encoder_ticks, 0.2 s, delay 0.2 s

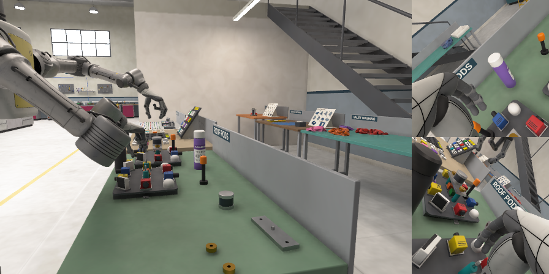R joints 47 23 -81 122 4 -78 64, 473 112 128, 19 7 -98, 74 64 19, 41, tips 14 22 134, 26 79 135, 7 80 136, -11 43 71. L joints 50 92 -62 124 67 -42 36, 586 391 258, 0 0 -100, -94 35 0, 45, tips 14 -20 134, 26 -81 136, 7 -82 136, -11 -43 71. Torso joints 764. Base. Camera 422 -1014 349, 30 94 -15, 95 -30 -1
2584,2307,1125,3436,2094,1160,2778,41,14,22,134,26,79,135,7,80,136,-11,43,71,2618,3099,1348,3459,2805,1568,2463,45,14,-20,134,26,-81,136,7,-82,136,-11,-43,71,764,0,0,2048

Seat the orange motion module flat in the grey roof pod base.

2545,2238,1128,3402,1990,980,2877,41,14,22,134,26,79,135,7,80,135,-11,43,71,2618,3099,1348,3459,2805,1567,2462,45,13,-20,135,26,-82,136,8,-82,135,-11,-44,70,763,0,0,2048
